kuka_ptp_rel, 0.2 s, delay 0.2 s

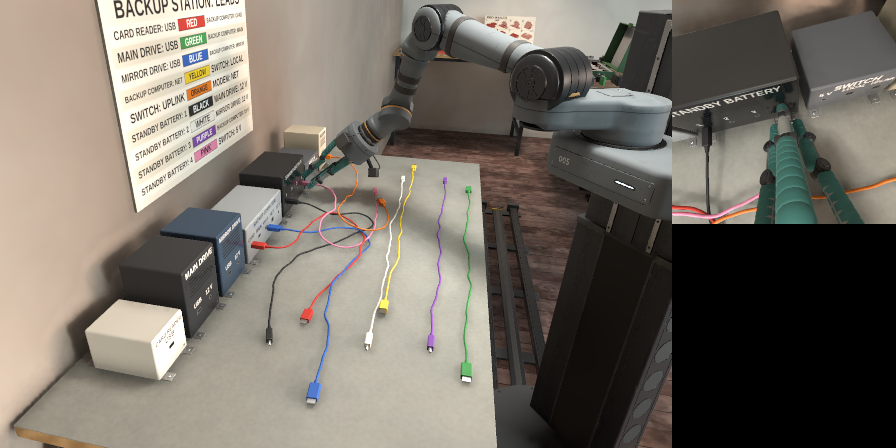R joints 18 61 71 88 -51 -40 6, 462 -572 50, 59 -44 -67, -25 -89 37, 24. Torso joints 833. Base. Camera 900 618 552, -35 -82 -45, -92 39 1

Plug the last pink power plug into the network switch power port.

PTP_REL {A1 -1.04, A2 2.38, A3 -2.34, A4 3.19, A5 -0.15, A6 -1.04, A7 -0.70}
